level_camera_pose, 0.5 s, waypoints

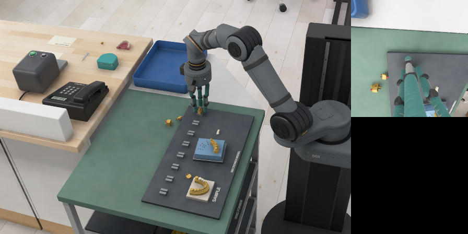R -13 1215 1419, 0 100 0, 90 0 44, 29. Base. Camera 1255, -6 66 75, 100 9 0
R497804605500600500590500544029 B500500500

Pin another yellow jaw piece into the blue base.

R497804605500600500589500545017 B499500500
